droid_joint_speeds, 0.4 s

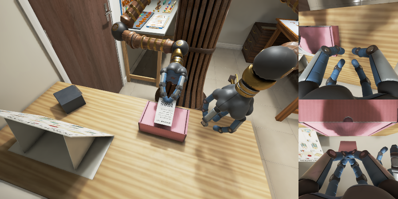R joints 51 51 -109 120 -18 -79 34, 730 -94 955, 92 -2 -40, 30 70 65, 2, tips 0 -11 177, 11 0 178, 0 11 178, -11 0 178. L joints 32 72 -86 80 80 -82 0, 778 94 934, -1 -21 -98, -68 71 -15, 39, tips 0 30 179, 29 0 179, 0 -29 179, -30 0 179. Torso joints 377. Base. Camera 1153 -66 1396, -66 -18 -73, -26 96 0

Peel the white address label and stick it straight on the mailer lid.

[0.01, -0.06, -0.08, -0.11, -0.10, 0.06, 0.07, 1.00, 0.000, 0.000, 0.000, 0.000, 0.000, 0.000, 0.000, 0.000, 0.000, 0.000, 0.000, 0.000, -0.47, 0.12, -0.02, -0.36, -0.04, -0.04, 0.16, 0.80, 0.000, 0.000, 0.000, 0.000, 0.000, 0.000, 0.000, 0.000, 0.000, 0.000, 0.000, 0.000, 0.000, 0.000, 0.000, 0.000]
